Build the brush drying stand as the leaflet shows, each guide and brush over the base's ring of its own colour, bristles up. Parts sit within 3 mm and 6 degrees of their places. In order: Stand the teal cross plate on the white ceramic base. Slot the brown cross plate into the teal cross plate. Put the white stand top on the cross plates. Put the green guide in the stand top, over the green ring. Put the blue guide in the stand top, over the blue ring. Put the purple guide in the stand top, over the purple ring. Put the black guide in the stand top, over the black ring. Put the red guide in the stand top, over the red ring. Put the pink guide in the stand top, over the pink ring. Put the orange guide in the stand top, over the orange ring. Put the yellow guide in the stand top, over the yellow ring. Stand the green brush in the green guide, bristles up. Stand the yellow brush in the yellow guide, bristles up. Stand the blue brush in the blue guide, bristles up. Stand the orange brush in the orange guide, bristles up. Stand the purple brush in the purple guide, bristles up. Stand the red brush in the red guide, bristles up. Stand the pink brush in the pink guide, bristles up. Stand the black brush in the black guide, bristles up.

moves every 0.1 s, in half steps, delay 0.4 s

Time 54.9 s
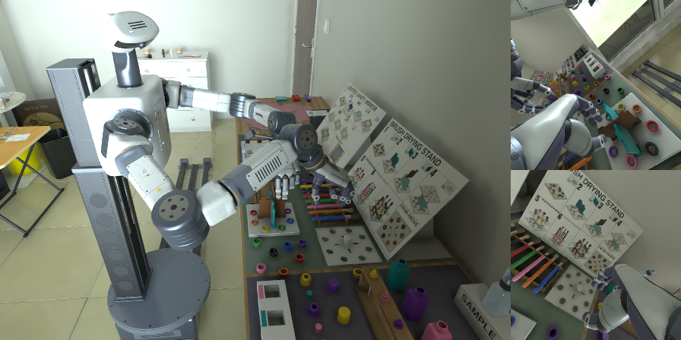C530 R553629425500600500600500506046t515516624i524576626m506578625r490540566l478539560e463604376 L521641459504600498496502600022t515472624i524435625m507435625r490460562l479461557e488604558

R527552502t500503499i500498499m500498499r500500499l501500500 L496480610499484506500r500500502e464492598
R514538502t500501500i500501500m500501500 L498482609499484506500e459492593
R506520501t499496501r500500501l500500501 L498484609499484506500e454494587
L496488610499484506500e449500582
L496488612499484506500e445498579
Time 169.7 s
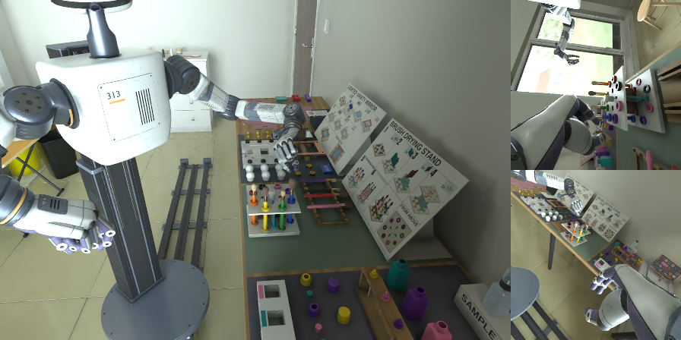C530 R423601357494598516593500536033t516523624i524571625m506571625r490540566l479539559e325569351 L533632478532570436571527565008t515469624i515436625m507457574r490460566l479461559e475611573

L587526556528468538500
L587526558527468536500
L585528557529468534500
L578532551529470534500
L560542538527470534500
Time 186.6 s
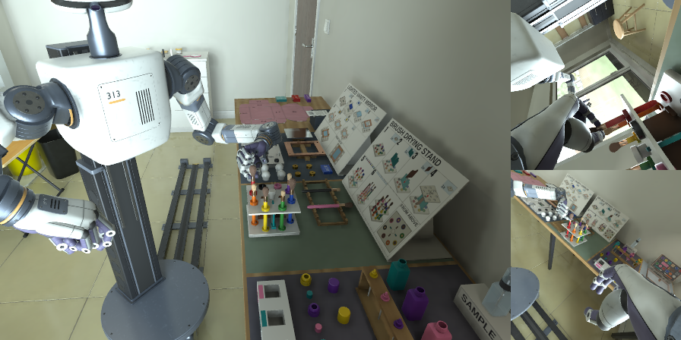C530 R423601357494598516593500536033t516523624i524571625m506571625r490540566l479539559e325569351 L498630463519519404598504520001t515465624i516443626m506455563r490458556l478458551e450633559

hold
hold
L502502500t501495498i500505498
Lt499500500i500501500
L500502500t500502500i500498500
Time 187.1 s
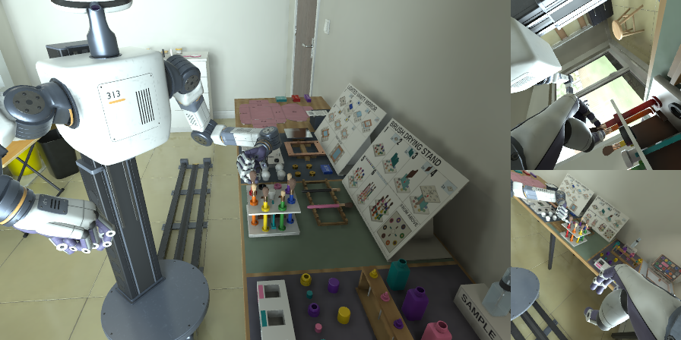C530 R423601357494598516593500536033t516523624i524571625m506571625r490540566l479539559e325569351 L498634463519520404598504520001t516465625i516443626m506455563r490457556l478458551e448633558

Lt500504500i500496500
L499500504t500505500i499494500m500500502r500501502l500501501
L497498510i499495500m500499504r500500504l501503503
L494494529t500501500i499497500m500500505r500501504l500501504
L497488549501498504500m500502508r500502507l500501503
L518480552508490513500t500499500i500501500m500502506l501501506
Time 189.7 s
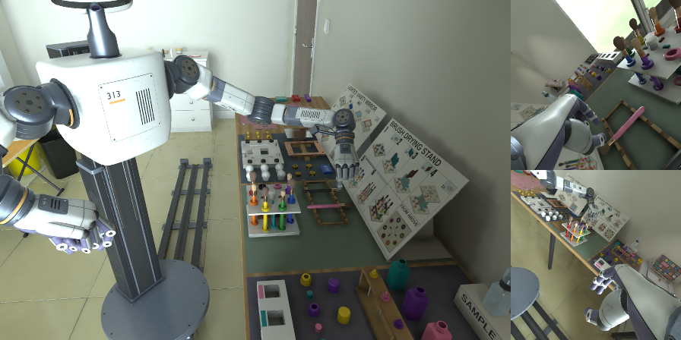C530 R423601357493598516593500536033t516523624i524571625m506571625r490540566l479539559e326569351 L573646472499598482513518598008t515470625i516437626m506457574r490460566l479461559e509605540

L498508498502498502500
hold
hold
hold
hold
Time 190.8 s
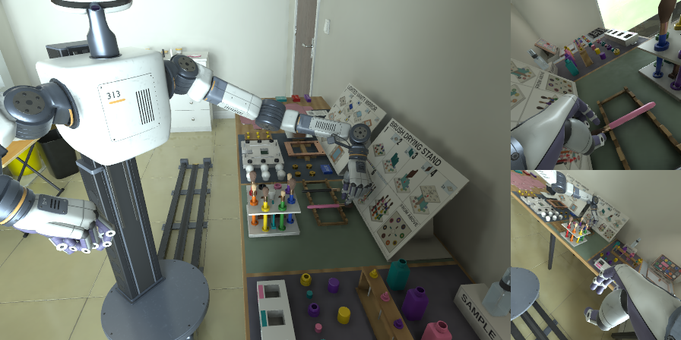C530 R423601357494598516593500536033t516523624i524571625m506571625r490540566l479539559e325569351 L578660470479598498494500600008t515470625i516437626m506457574r490460566l479461559e515603524

Lt500496500
Lt500495498i500506498
Lt501491497i502510496m500500497r500500497l500499498
Lt501489496i502511495l501500497
Lt501488496i502511496m500500497r500500497
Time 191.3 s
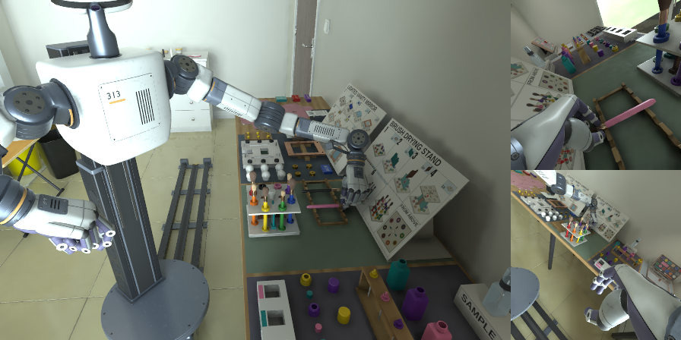C530 R423601357494598516593500536033t516523624i524571625m506571625r490540566l479539559e325569351 L577664470479598498494500600001t515465625i516441626m506457574r490460566l479461559e514605523

L498488500m500500497r500500497l501500497
L498464500m500500497r500500497
L491444507497504492500i502512496m500500497l500500498
L480432515489512481500m500500497r500500497l500500498
L466430527482518470500
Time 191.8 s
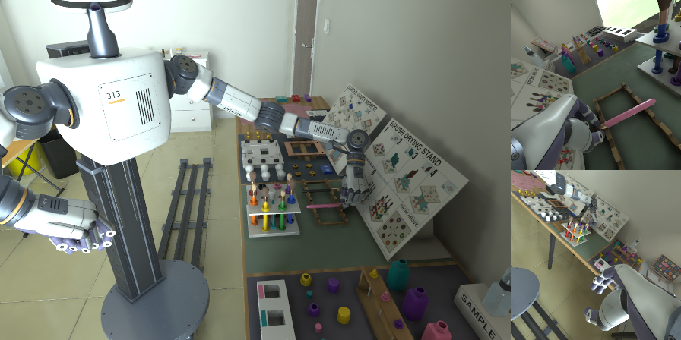C530 R423601357494598516593500536033t516523624i524571625m506571625r490540566l479539559e325569351 L576664470479598498494500600000t515464624i516443625m507457571r490460563l479461557e514605523

L454426535476524461500m500500497r500499497l500499498e453492620
L447428538474528457500
L444428534473528455500m500500497
L441432529473528455500t501490497m500499498r500499499l500499499
L441436525473528455500
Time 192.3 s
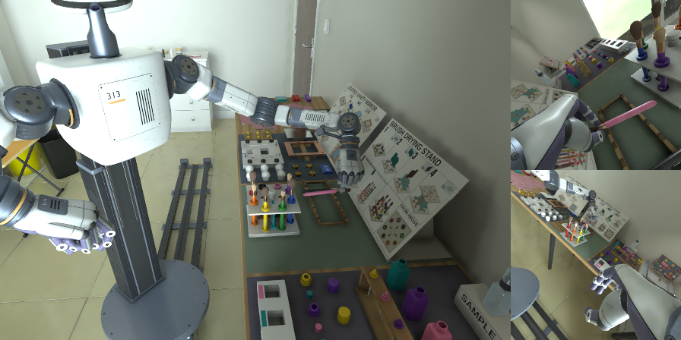C530 R423601357494598517593500536033t516523624i524571625m506571625r490540566l479539559e325569351 L572648474495599491504509600000t515464624i516442626m507456567r490460559l479461553e510605538

L438442517472528458500
L435446513471530456500m500499499r499499499l500499499
L432452508473528455500
L432456504474528457500
L431460496474528457500
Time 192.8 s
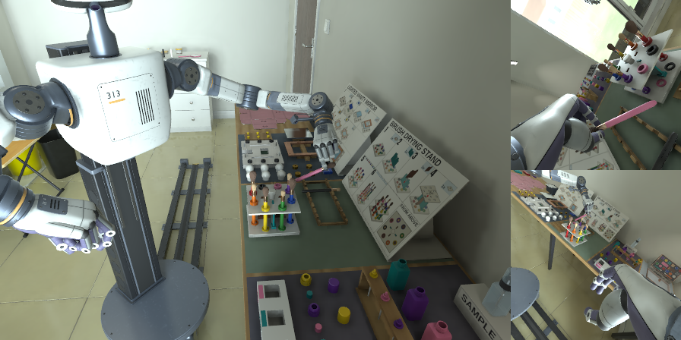C530 R423601357494598517593500536033t516523624i524571625m506571625r490540566l479539559e325569351 L558630480529589465535524591000t515464624i516443626m507455564r490459557l478459552e495600566

L428462490474528457500
L425466484473528455500
L420470477473528455500
L426476474476526457500
L432482475476526459500
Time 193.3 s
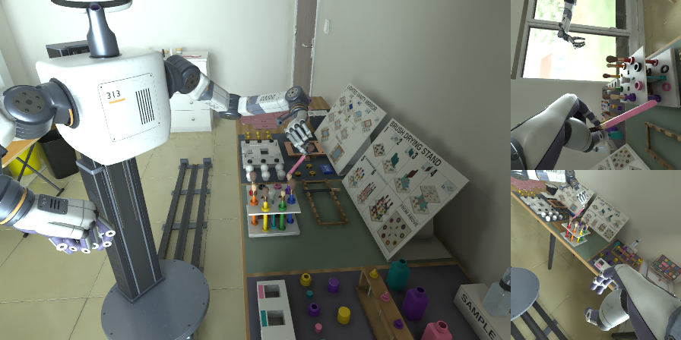C530 R423601357494598517593500536033t516523624i524571625m506571625r490540566l479539559e325569351 L541616480547561437566523572001t515464624i516443626m507454563r490458556l478458551e475611572

L449496481481522468500
L468514488490512483500
L483518492
L493510497
L500504500500502500500
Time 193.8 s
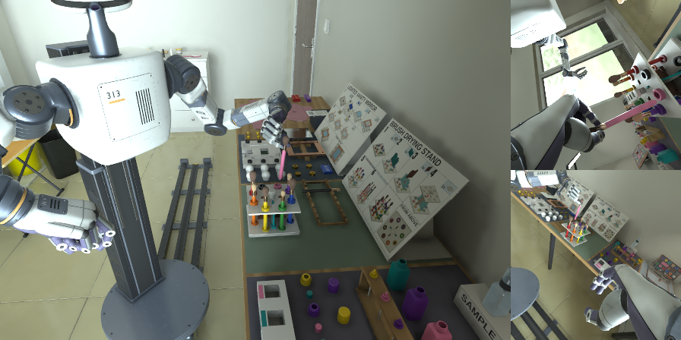C530 R423601357494598516593500536033t516523624i524571625m506571625r490540566l479539559e325569351 L522608474547525415586507550001t515464624i516443626m507454563r490458556l478458551e460626565

hold
L500500500
hold
L500504498502500500500
L499510496e499496506
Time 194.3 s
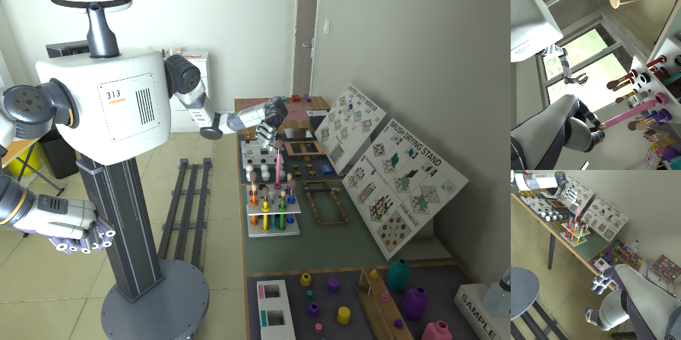C530 R423601357494598516593500536033t516523624i524571625m506571625r490540566l479539559e325569351 L519611473545520413588504546001t515464624i516443626m507454563r490458556l478458551e456629562

L499512496502498498500
L500510498
L500506500500500500500
hold
hold
L500512500
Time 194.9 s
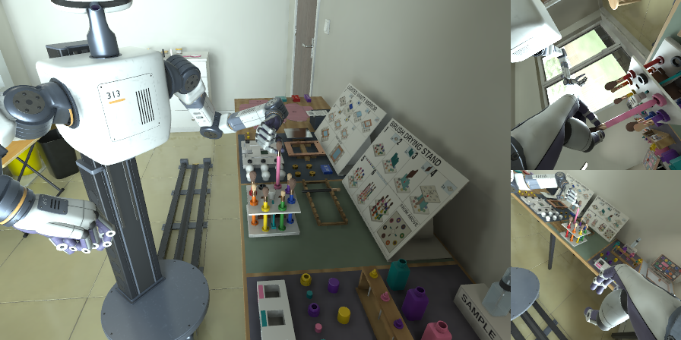C530 R423601357494598516593500536033t516523624i524571625m506571625r490540566l479539559e325569351 L518612472545521413588503547001t515464624i516443626m507454563r490458556l478458551e456628563

L500526500
L500540500
L500550500
L500560502
L500562502
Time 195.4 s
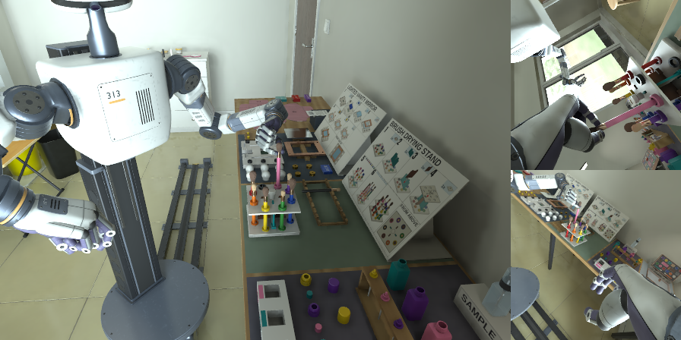C530 R423601357494598516593500536033t516523624i524571625m506571625r490540566l479539559e325569351 L518614472545521413588502547001t515464624i516443626m507454563r490458556l478458551e455629563

L500550500
L500538500
L500528500
L500522502
hold
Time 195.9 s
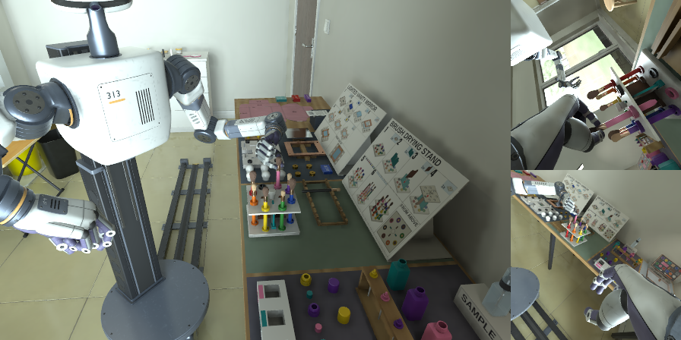C530 R423601357494598516593500536033t516523624i524571625m506571625r490540566l479539559e325569351 L519627472545521413588503547001t515464624i516443626m507454563r490458556l478458551e450632560

L500504500
hold
hold
hold
L500500500t501495498i501506498
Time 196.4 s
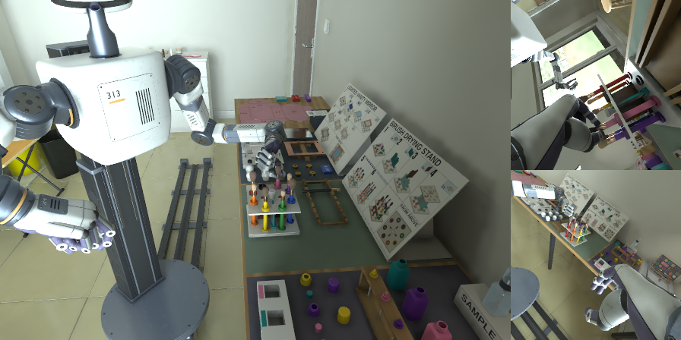C530 R423601357494598516593500536033t516523624i524571625m506571625r490540566l479539559e325569351 L519634472545521413588503547001t515464624i516443626m507454563r490458556l478458551e448633558

L500502500t501500500i500501500
Lt500502500i500498500
Lt500504500i500496500
L498500502t500504500i500495500
L495498509
L487494524i499498500m500502504r500500503l500502504e484490518
L484488541502498502500m500501504r500501504l500501503
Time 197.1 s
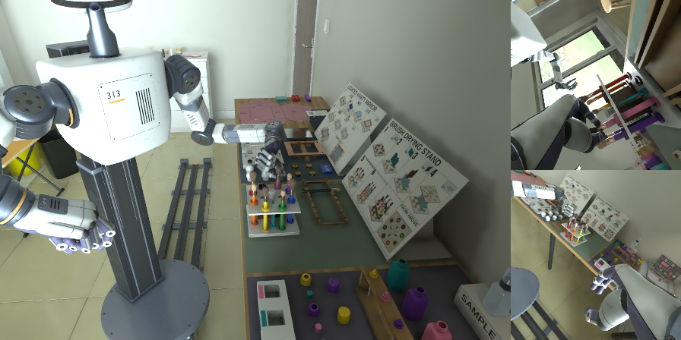C530 R423601357494598516593500536033t516523624i524571625m506571625r490540566l479539559e325569351 L519634472545521413588503547003t516466625i516441626m507454563r490458556l478458551e448633558

L500480544508492511500m500500506r500502508l501502506
L526476541513486522500m500500503l501500503
L555476531519480534500m500502505l500500503
L574480520522476541500m500502504r500500502l500500502
L581488515525472545500r500500502e580454533
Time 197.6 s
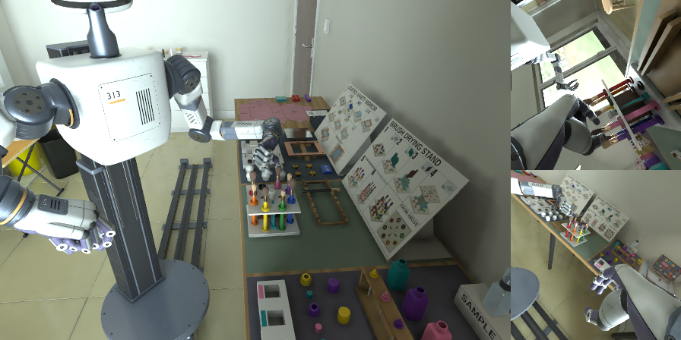C530 R423601357494598516593500536033t516523624i524571625m506571625r490540566l479539559e325569351 L516633478546523414588503548008t516470625i515437626m507456566r490459559l478460554e445631561

L579498515524472543500m499500502
L579506515526472543500m499499502l501500501
L579514513526472543500
L578524509525472545500
L580530509525472545500l500501501
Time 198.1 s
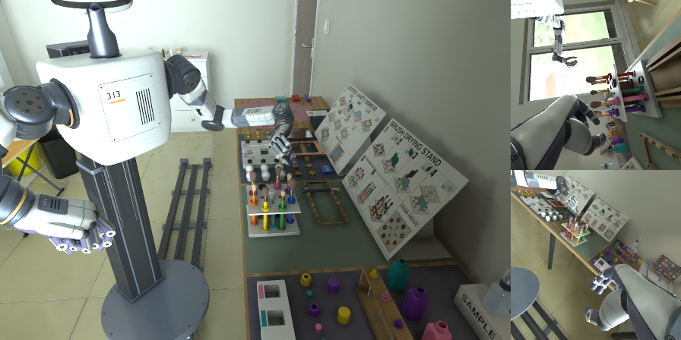C530 R423601357494598516593500536033t516523624i524571625m506571625r490540566l479539559e325569351 L532629485549554431572520566007t516470625i515437626m507458572r490460565l478460558e457623569

L582532510526472543500
L582532510526472543500m500500501
L578532511524472541500
L581532513524472541500
L576536511524474541500
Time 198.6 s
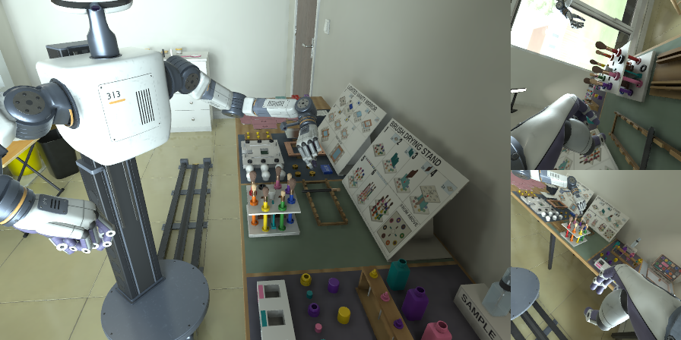C530 R423601357494598516593500536033t516523624i524571625m506571625r490540566l479539559e325569351 L553636489534584458544525586008t516470625i515437626m506457574r490460566l479461559e479609571

L570540508524474541500
L549548503524474541500
L530554500524476539500
L510548499520482529500
L500536498513488518500
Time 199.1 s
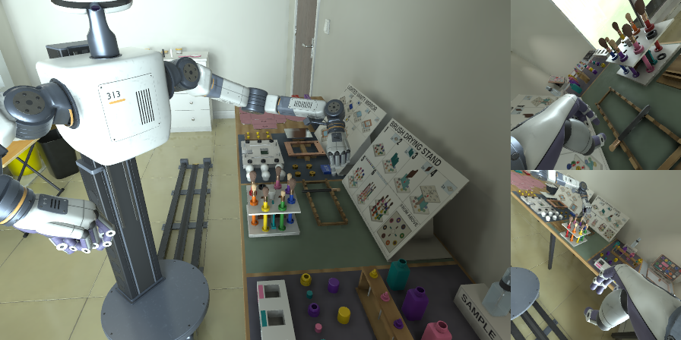C530 R423601357494598516593500536033t516523624i524571625m506571625r490540566l479539559e326569351 L572646493505598483513516598008t516470625i515437626m506457574r490460566l478461560e500601559

L498520498507494509500
hold
L500502500
hold
hold
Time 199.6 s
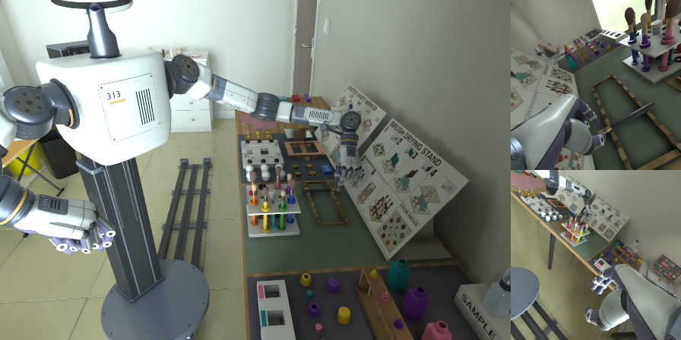C530 R423601357494598516593500536033t516523624i524571625m506571625r490540566l479539559e326569351 L576657494479598498494501600008t516470625i515437626m506457574r490460566l478461560e511602541

hold
L498512498
L497524496
L495530497
L496524499500498500500t499495500i500506500
L496514501
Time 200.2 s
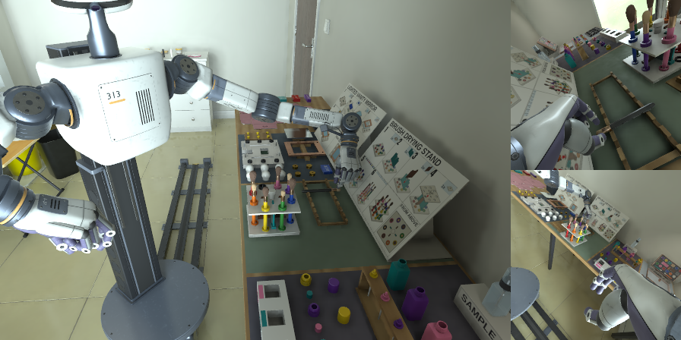C530 R423601357494598516593500536033t516523624i524571625m506571625r490540566l479539559e325569351 L576658494479598499494500600008t516470625i515437626m506457574r490460566l478461560e511602540

L496504501t500495500i501507500
Lt500495500i501507500
Lt501496499i501505499m500500499
Lt501492497i502509496m500500497r500499498l501499498
Lt501490496i502512495r500500497
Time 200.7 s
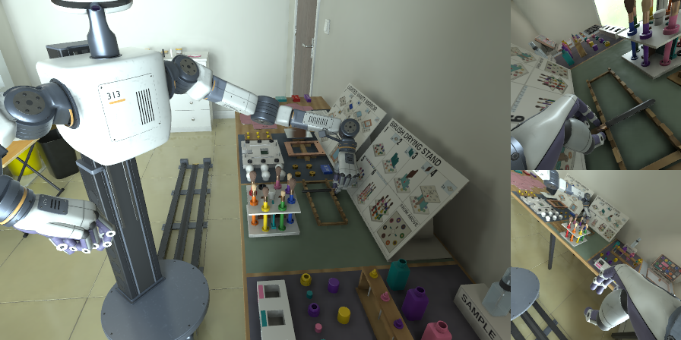C530 R423601357494598516593500536033t516523624i524571625m506571625r490540566l479539559e325569351 L575663494479598499493500600003t515467625i516441626m506457574r490460566l478461560e510604539

Lt501489496i502510495m500500497l501499497
Lt501486497i502513496m500500497r500500497
L500496500m500500497r500500497l501500498
L498474500m500500497r500500497l500500498
L494450503498502498500
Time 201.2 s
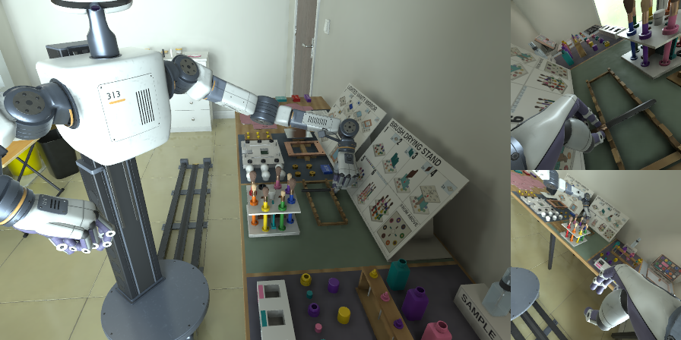C530 R423601357494598516593500536033t516523624i524571625m506571625r490540566l479539559e325569351 L575663494479598499493500600000t515465624i516443626m506457572r490460565l479460558e510604539

L482430515490510487500t501488496i502515495m500500497r500500497l500500498
L466422527482518476500e459472597
L454422535479522469500m500500497r500499497l500499498e449458612
L453428535477522469500e448448604
L452434529477524469500t502487496i501514495m500499498r500499498l500499498e446450591
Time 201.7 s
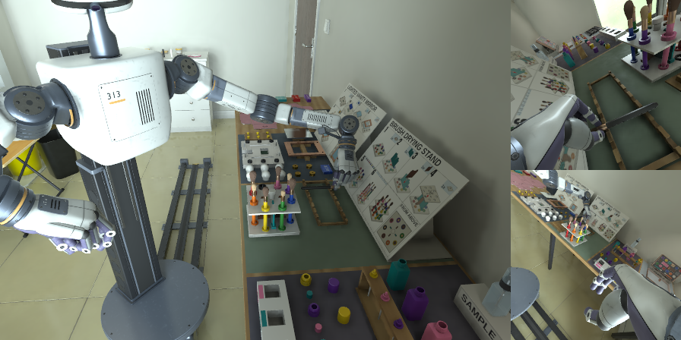C530 R423601357494598516593500536033t516523624i524571625m506571625r490540566l479539559e325569351 L574659494480598499494500600000t515464625i517443627m506457568r490460561l479460555e509603542

L452440521478524471500e447480564
L452446517478522471500e438508549
L445446514477522469500m500499499r500499499l500499499e432540534
L437442509475526463500e426562521
L429442500472530460500e424570509
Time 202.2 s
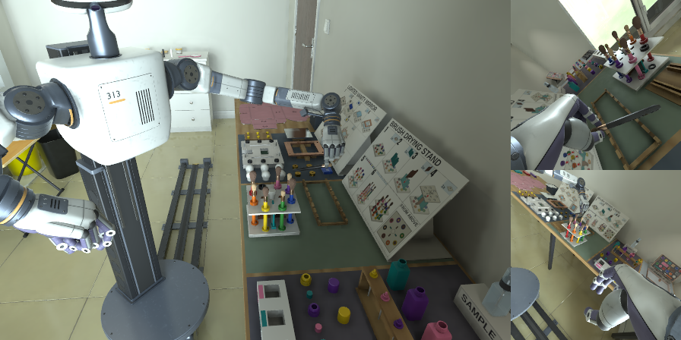C530 R423601357494598517593500536033t516523624i524571625m506571625r490540566l479539559e325569351 L565639501504598483514516598000t515464625i517443627m506456565r490459558l478459552e497592568

L423448487470532458500r500498499e429566500
L421456473470532458500
L415464458470532458500
L414470448470530458500
L412474438470532458500e447558469
